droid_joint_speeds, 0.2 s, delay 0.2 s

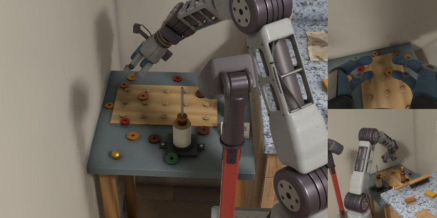R joints -34 29 99 53 34 5, 812 470 137, 13 62 -77, 98 -21 0, 39, tips 19 -28 131, 18 27 130, -18 28 131, -18 -28 130. Torso joints 299. Camera -563 249 1118, 77 7 -64, 8 -100 -2

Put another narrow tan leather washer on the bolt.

[-0.08, 0.47, -0.56, -0.43, -0.16, 0.75, 0.69, 0.000, 0.000, 0.000, 0.000, 0.000, 0.000, 0.000, 0.000, 0.000, 0.000, 0.000, 0.000, 0.000]
